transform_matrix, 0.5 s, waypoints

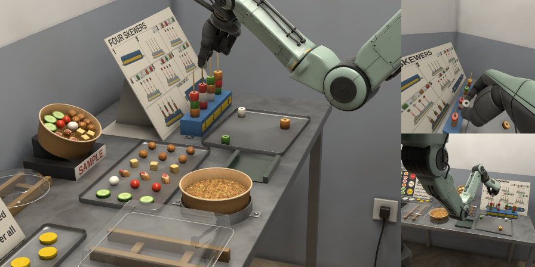R 759 137 206, 35 22 -91, 52 -85 0, 4, tips 19 41 148, 21 74 149, 8 53 76, -13 51 68. Base. Camera -542 1154 672, 73 -56 -38, -62 -79 -2
matrix: 0.775 0.525 0.351 0.759 0.476 -0.851 0.221 0.137 0.415 -0.004 -0.910 0.206; gripper: 0.004; thumb: 0.019 0.041 0.148; index: 0.021 0.074 0.149; middle: 0.008 0.053 0.076; ring: -0.013 0.051 0.068
base: 0.000 0.000 0.000

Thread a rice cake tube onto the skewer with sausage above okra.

matrix: 0.772 0.527 0.356 0.764 0.477 -0.850 0.223 0.140 0.420 -0.002 -0.908 0.207; gripper: 0.000; thumb: 0.022 0.054 0.144; index: 0.023 0.061 0.146
